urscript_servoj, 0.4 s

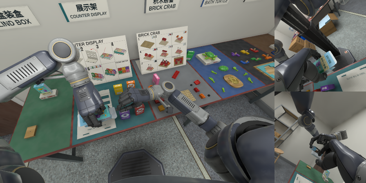R joints 61 39 -90 102 135 -66 -84, 317 26 211, -19 85 -48, -12 47 87, 4, tips 15 33 124, 16 60 125, 6 44 74, -10 40 66, -21 39 59. L joints 41 90 -78 104 133 -103 -96, 295 120 233, 0 -9 -100, 97 23 -3, 51, tips 15 -13 124, 23 -80 125, 7 -80 126, -10 -43 56, -22 -42 51. Torso joints 542. Base. Camera 106 -12 614, 58 -10 -81, -16 -99 0
servoj([1.0620, 0.6851, -1.5695, 1.7766, 2.3480, -1.1467, -1.4675]) # right
rq_move(245) # right
set_thumb([0.015, 0.033, 0.124]) # right
set_index([0.016, 0.060, 0.125]) # right
set_middle([0.006, 0.044, 0.074]) # right
set_ring([-0.010, 0.040, 0.066]) # right
set_little([-0.021, 0.039, 0.059]) # right
servoj([0.7175, 1.5732, -1.3601, 1.8192, 2.3158, -1.8047, -1.6747]) # left
rq_move(118) # left
set_thumb([0.015, -0.013, 0.124]) # left
set_index([0.023, -0.080, 0.125]) # left
set_middle([0.007, -0.080, 0.126]) # left
set_ring([-0.010, -0.043, 0.056]) # left
set_little([-0.022, -0.042, 0.051]) # left
set_torso([0.542])
set_base([0.000, 0.000, 0.0000])

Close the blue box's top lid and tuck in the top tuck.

servoj([1.0699, 0.6816, -1.5734, 1.7734, 2.3478, -1.1543, -1.4714]) # right
set_thumb([0.014, 0.033, 0.124]) # right
set_index([0.015, 0.061, 0.125]) # right
rq_move(159) # left
set_thumb([0.015, -0.029, 0.122]) # left
set_index([0.023, -0.071, 0.124]) # left
set_middle([0.006, -0.073, 0.124]) # left
set_little([-0.021, -0.042, 0.051]) # left
set_base([0.000, 0.000, -0.0002])
